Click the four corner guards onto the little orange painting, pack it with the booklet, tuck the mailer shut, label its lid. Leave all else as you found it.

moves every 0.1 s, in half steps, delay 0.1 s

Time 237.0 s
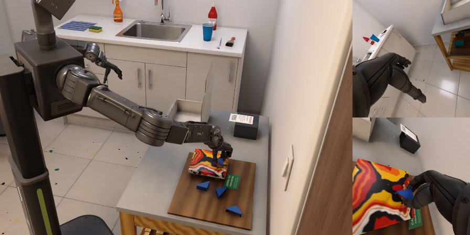C531 R552715534499600500578501562026t513520604i520558606m505559605r492534553l482533548e488640473 L417697680500600500420500441081t513510603i518411604m503410605r489410602l476412586e325637660

R551498593499522497500
R536498567499516497500
R521498539
R510498518
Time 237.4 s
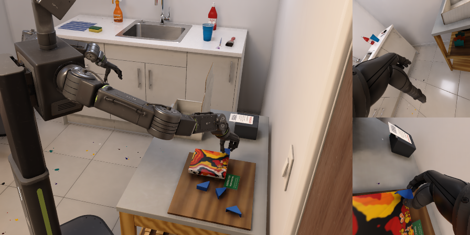C531 R560715549499600500585501553026t513520604i520558606m505559605r492534553l482533548e493644486 L418697680500600500420500441081t513510603i518411604m503410605r489410602l476412586e325637660

R503500507
R501500503501502498500
hold
hold
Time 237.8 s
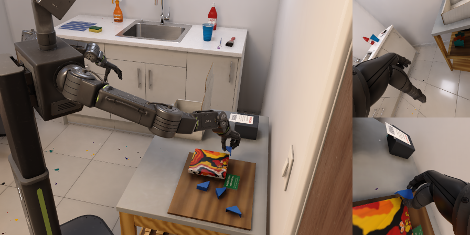C531 R561715550500600500586500552026t513520604i520558606m505559605r492534553l482533548e493644487 L417697680500600500420500441081t513510603i518411604m503410605r489410602l476412586e324637660

R498498499
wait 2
R499504497500502500500
R500512496500504500500
R499522494500506500500
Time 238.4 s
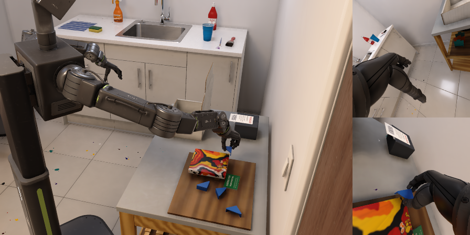C531 R561715550500600500586500551026t513520604i520558606m505559605r492534553l482533548e493644487 L417697680500600500420500441081t513510603i518411604m503410605r489410602l476412586e325637660

R497526493500506500500
R494522491
R489516491500504500500
R488508493
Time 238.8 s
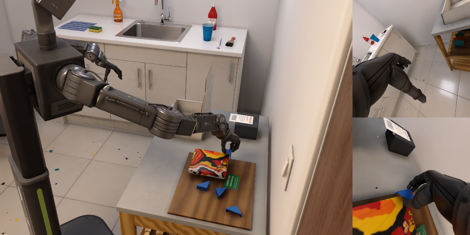C531 R561719549500600500587500548026t513520604i520558606m505559605r492534553l482533548e493646488 L417697680500600500420500441081t513510603i518411604m503410605r489410602l476412586e325637660

R490502494
Rt500501500i500499500
Rt500499500i500501500m500501500
Rt500498500i500502500m500502500
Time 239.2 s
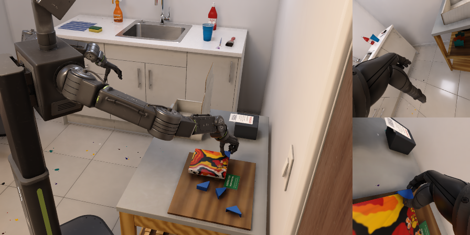C531 R560720549500600500588500548026t513520605i520558606m505559605r492534553l482533548e492646487 L417697680500600500420500441081t513510603i518411604m503410605r489410602l476412586e325637660

Rt500498500i500503500m500503500
Rt500497500i500503500m500503500
Rt500496500i500505500m500504500r500500501l500500501
Rt500496500
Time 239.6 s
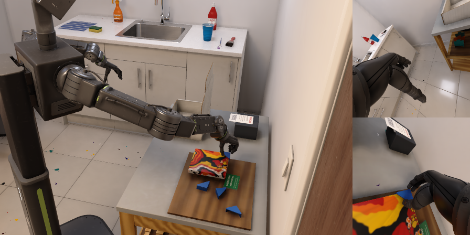C531 R560720549500600500588500548032t512517605i520561606m505562605r492534553l482533548e492646487 L417697680500600500420500441081t513510603i518411604m503410605r489410602l476412586e325637660

Rr500500502
Rl500500501
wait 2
R497494498t500497500i500503500m500503500
R493492496
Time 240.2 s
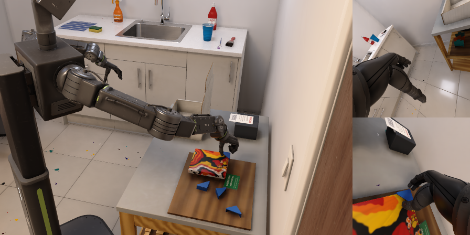C531 R560720549500600500588500548039t512514605i520565606m505565605r492534555l482533550e492646487 L417697680500600500420500441081t513510603i518411604m503410605r489410602l476412586e325637660

R484488492500498500500
R471488489500496500500
R460492485500494500500
R456498484500494500500
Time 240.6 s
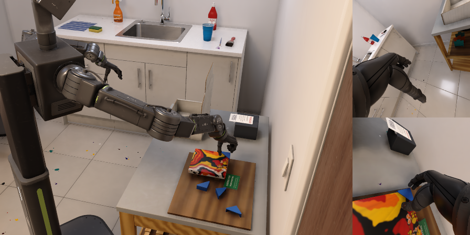C531 R556719547500600500587500549043t512511604i520568606m505567606r492534555l482533550e491645483 L417697680500600500420500441081t513510603i518411604m503410605r489410602l476412586e325637660

R462508486500494500500
R473516490
R485520493
R492522497
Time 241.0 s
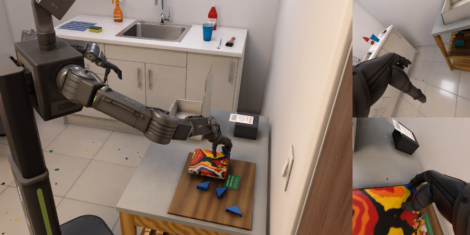C531 R552720546501600500586499551044t512511604i520568606m505568605r492534555l482533550e490645479 L417697680500600500420500441081t513510603i518411604m503410605r489410602l476412586e325637660

R495524497
R497526498i500499500
hold
R497524498
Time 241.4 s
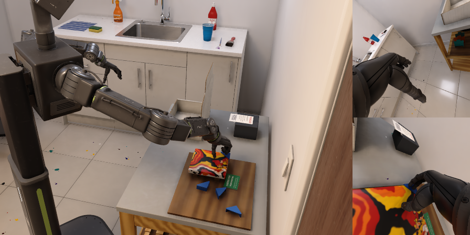C531 R552720546502600501586498551044t512511604i520568605m505568605r492534555l482533550e490645479 L417697680500600500420500441081t513510603i518411604m503410605r489410602l476412586e325637660

Ri500498500
Rm501499501
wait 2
R495510492t500495500i500504501m501505502
R493498484i500505501m501507502
R494480464497502505500i499506501m501507502
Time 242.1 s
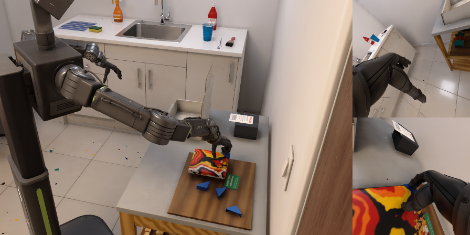C531 R552720546502600501586498551047t512509605i520569605m505569605r492534555l482533550e490645479 L417697680500600500420500441081t513510603i518411604m503410605r489410602l476412586e325637660

R495466440497504505500m501506501
R493464409498508503500
R489474382499512502500i500499499m499499499
R486488364500516500500i501499499
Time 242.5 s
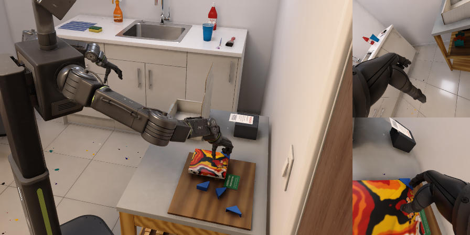C531 R551716536500600500587500549056t512506604i519574606m506576606r492534555l482533550e486640469 L418697680500600500420500441081t513510603i518411604m503410605r489410602l476412586e325637660

R486496357500518500500m499497499
R487502355499518502500
R487502362499516502500m500499500
R488502387500512500500
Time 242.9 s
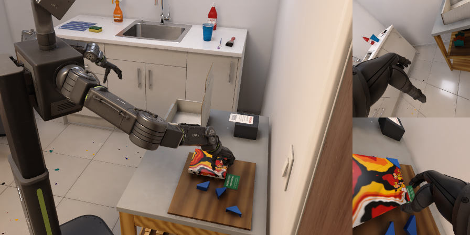C531 R549716513500600500591500541054t512506604i520573605m505573605r492534555l482533550e479635457 L417697680500600500420500441081t513510603i518411604m503410605r489410602l476412586e325637660

R491500419500510500500
R493500451
R497500475
hold
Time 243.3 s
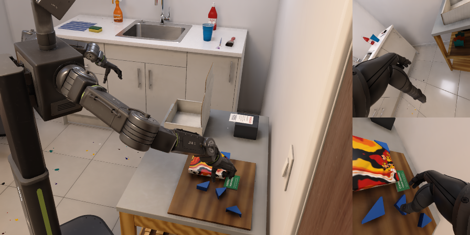C531 R548716500500600500593500536054t512506604i520573605m505573605r492534555l482533550e475632453 L417697680500600500420500441081t513510603i518411604m503410605r489410602l476412586e325637660

R499500494
hold
hold
hold
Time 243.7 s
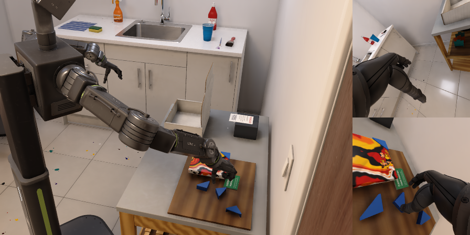C531 R548716499500600500593500535054t512506604i520573605m505573605r492534555l482533550e475632453 L418697680500600500420500441081t513510603i518411604m503410605r489410602l476412586e325637660

hold
R498508499
R498520499
R498540499
R498554499
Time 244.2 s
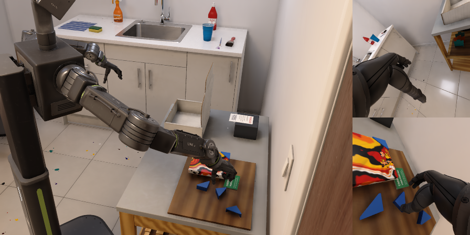C531 R548718499500600500594500535054t512506604i520573605m505573605r492534555l482533550e476633454 L417697680500600500420500441081t513510603i518411604m503410605r489410602l476412586e325637660

R498554499501502498500
R498544499
R498526499
hold
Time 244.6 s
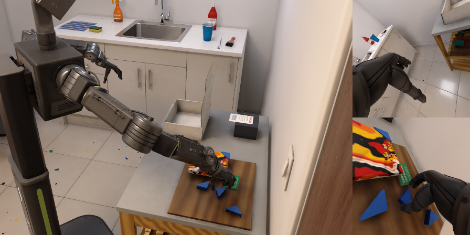C531 R548726499500600500594500535054t512506604i520573605m505573605r492534555l482533550e478637457 L418697680500600500420500441081t513510603i518411604m503410605r489410602l476412586e325637660

R498502499500500500500
Rt500503500i500496500m500497500
Rt500508500i500491500m500492500
Rt500512500i500487500m500488500
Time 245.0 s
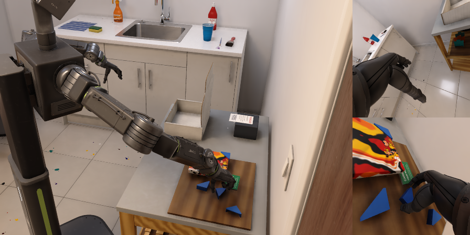C531 R548727499500600500594500535051t512507604i520571605m505571605r492534555l482533550e478637457 L417697680500600500420500441081t513510603i518411604m503410605r489410602l476412586e325637660

Rt500511500i500488500m500488500
Rt501501500i500499500m500499500
Rr500500499l500500499
Rt500500499r500500498
